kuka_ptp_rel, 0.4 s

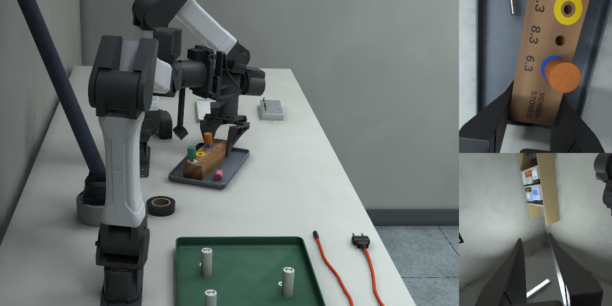R joints 77 -1 117 -20 134 3, 274 118 244, 83 55 -9, -55 83 -4, 36. L joints -23 5 127 57 78 41, 263 317 21, -7 -25 -97, -91 42 -5, 50. Camera 136 -1456 744, 8 92 -38, 100 -7 4

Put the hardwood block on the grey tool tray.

L: PTP_REL {A1 -0.07, A2 0.11, A3 0.22, A4 0.02, A5 0.00, A6 0.23}
L: GRIP(39.5)
